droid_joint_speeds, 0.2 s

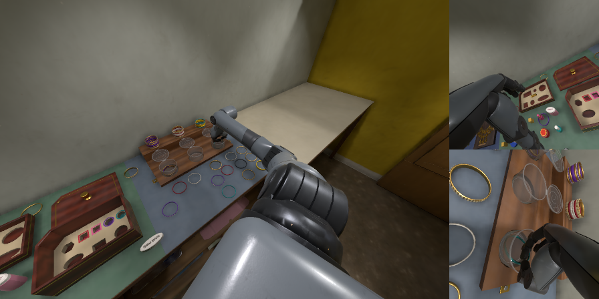R joints 12 54 3 73 54 -67 -62, 536 -633 47, 0 -50 -87, 75 58 -33, 0, tips 17 36 107, 24 52 108, 6 45 64, -14 43 56. L joints 104 100 -86 108 -86 66 -148, 537 273 383, 0 0 -100, -100 0 0, 96, tips 17 13 122, 29 -106 123, 6 -107 125, -18 -107 121. Torso joints 656. Base. Head -54 43. Camera 99 -67 630, 43 -59 -68, -81 -59 0

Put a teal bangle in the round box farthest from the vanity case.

[0.00, 0.00, 0.00, 0.00, 0.00, 0.00, 0.00, 0.99, 0.000, -0.014, 0.000, 0.000, 0.025, 0.000, 0.000, -0.005, 0.010, -0.001, -0.005, 0.010, 0.00, 0.00, 0.00, 0.00, 0.00, 0.00, 0.00, 0.00, 0.000, 0.000, 0.000, 0.000, 0.000, 0.000, 0.000, 0.000, 0.000, 0.000, 0.000, 0.000, 0.000, 0.000, 0.000, 0.00, 0.00, 0.00]
